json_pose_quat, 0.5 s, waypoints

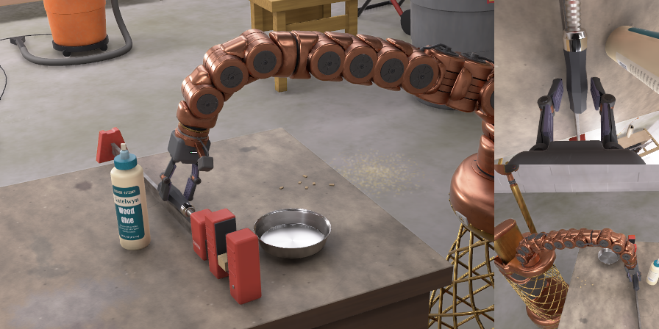R 810 195 71, 30 1 -95, 86 44 28, 43. Camera 631 1598 812, 2 -90 -44, -100 0 -4
{"arm": {"position": [0.810, 0.195, 0.071], "rotation": [0.128, 0.524, 0.838, 0.084], "gripper": 0.043}}

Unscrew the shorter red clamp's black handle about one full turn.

{"arm": {"position": [0.809, 0.197, 0.072], "rotation": [0.155, 0.522, 0.828, 0.132], "gripper": 0.025}}
